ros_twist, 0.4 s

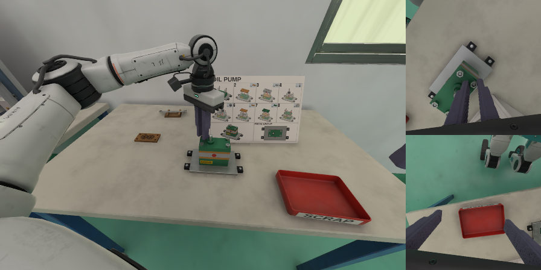R 400 -259 273, 0 1 -100, 0 100 1, 128. L 502 190 129, 0 0 -100, 39 92 0, 17. Base. Head 24 38. Camera 149 35 429, 72 32 -62, 40 -92 0

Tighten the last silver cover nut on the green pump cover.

right_twist: {linear: {x: 0.000, y: 0.000, z: 0.000}, angular: {x: 0.00, y: 0.00, z: 0.00}}
right_gripper: {position: 0.128}
left_twist: {linear: {x: 0.000, y: -0.001, z: 0.009}, angular: {x: 0.00, y: 0.01, z: 1.91}}
left_gripper: {position: 0.021}
cmd_vel: {linear: {x: 0.000, y: 0.000}, angular: {z: 0.000}}
head: {pan: 0.00, tilt: 0.00}
